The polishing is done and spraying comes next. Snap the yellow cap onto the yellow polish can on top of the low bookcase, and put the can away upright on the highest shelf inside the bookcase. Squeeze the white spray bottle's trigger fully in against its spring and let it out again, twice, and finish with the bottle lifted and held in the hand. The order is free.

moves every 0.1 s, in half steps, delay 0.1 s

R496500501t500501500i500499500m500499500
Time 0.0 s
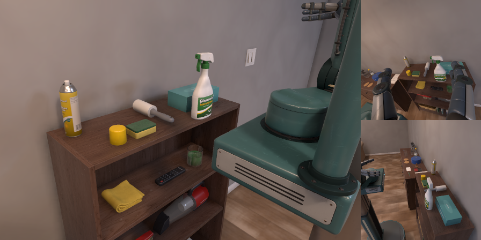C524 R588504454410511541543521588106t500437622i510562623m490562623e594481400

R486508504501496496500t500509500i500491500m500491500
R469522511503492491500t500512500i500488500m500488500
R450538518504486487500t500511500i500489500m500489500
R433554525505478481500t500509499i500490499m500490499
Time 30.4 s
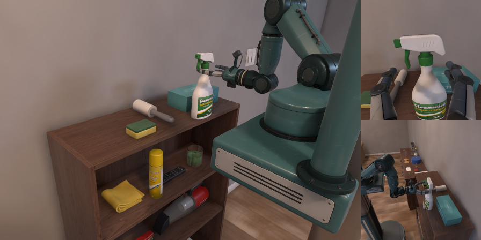C524 R527561503426500567567507574094t500446623i510554624m490553624e572504458

R475498520t500507501i500494501m500495501
R485498510500502500500t500520502i500484502m500484502
Rt500504500i500497500m500497500
Rt500510500i500492500m500492500
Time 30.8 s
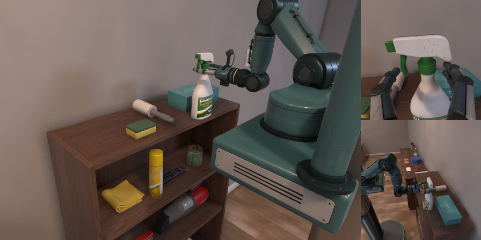C524 R524561506427500568568507573071t500458624i510544625m490544625e569504459

Rt500489498i500508498m500508498
hold
Rm500507499
Rt500496499
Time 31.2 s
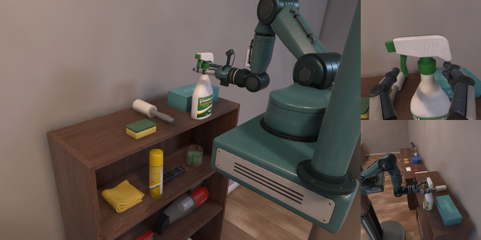C524 R524561506427500568568507573087t500449623i510550623m490550623e569504458

hold
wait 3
Rt500508500i500492500m500492500
Rt500522502i500481502m500481502
Rt500525502i500481501m500481501
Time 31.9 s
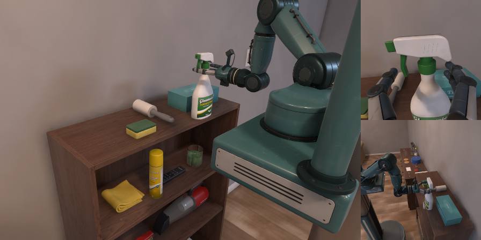C524 R524561506427500568568507573082t500451622i510548623m490548623e569504458

Rt500523500i500482500m500482500
Rt500524497i500483499m500483499
Rt500524497i500482498m500482498
R502498500t500525495i500481497m500481497
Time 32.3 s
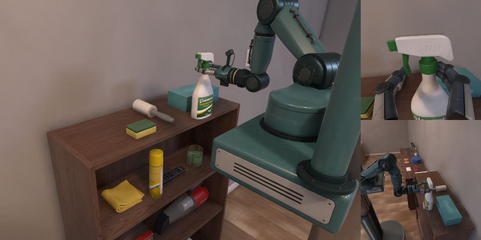C524 R524561506427500568568507573048t500470624i510533624m490533625e569504459

Rt500526492i500481497m500481497
Rt500526491m500481496
Ri500481496
hold
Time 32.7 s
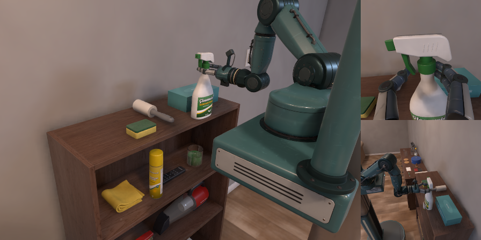C524 R524561506427500568568506573042t500475624i510532624m490531625e569504459

hold
hold
hold
R499496494
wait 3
Rt500489499i500509500m500509500
Rt500475499i500514500m500514500
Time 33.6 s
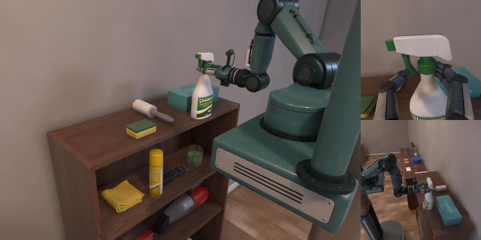C524 R524561506427500568568506573042t500475624i510532624m490531625e569504458

Ri500518499m500518499
Rt500476495m500512498
Rt500476493i500499500m500499500
R500500498t500494498i500492500m500492500
